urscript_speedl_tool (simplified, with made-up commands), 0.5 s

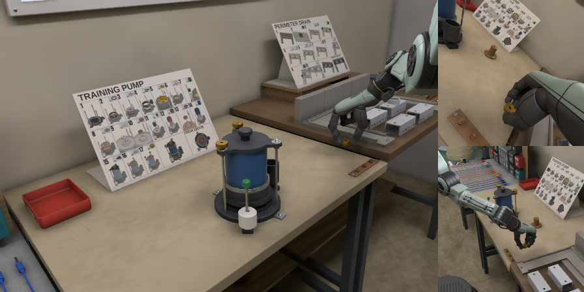R 371 450 1020, 0 100 0, -82 0 57, 19, tips 20 37 148, 31 75 150, 7 74 150, -14 52 68. Base. Camera 516, -2 40 91, 100 6 0

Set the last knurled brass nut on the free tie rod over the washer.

speedl(in_tool([0.142, 0.127, -0.110, -0.02, -0.01, -0.68]), a=5)
rq_move(247)
set_thumb([0.000, 0.013, -0.004])
set_index([-0.002, -0.006, -0.002])
set_middle([-0.001, -0.008, -0.004])
set_ring([0.000, 0.000, 0.000])
set_base([0.000, 0.000, 0.000])
